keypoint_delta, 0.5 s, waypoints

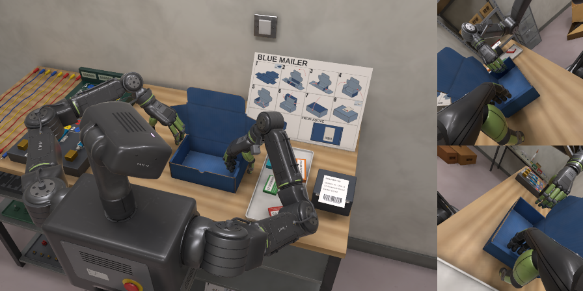R 45 957 943, 9 99 -5, -94 11 33, 45, tips 15 18 124, 20 78 126, 5 77 125, -13 77 122, -27 79 109. L -208 906 1052, 0 100 0, -94 0 35, 76, tips 15 -1 124, 21 -92 125, 4 -92 125, -12 -93 121, -27 -90 109. Base. Camera 1868, -2 67 74, 100 3 0

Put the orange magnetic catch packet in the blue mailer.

R539448499483507508474494512t500498501i501500499m499500500r500501500l500501500 L500500499495500503504500500t500500500i500500500m500500500r500501500l499497498 B500500500
